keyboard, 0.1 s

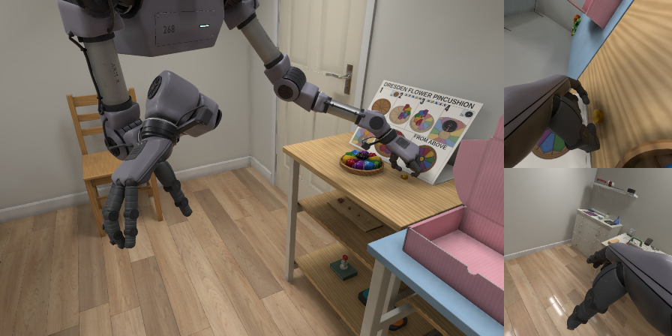R -154 312 424, 21 93 -29, -61 -10 -79, 96, tips 15 -12 123, 26 105 124, 5 106 125, -16 106 122, -40 102 103. L 543 546 1023, 38 91 15, -59 12 80, 23, tips 15 -20 109, 23 -72 110, 5 -43 74, -11 -40 66, -27 -38 60. Base. Camera 566, -1 45 89, 100 1 0

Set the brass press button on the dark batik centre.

L> f5 x4 thumb 0 -4 0 index -1 3 0
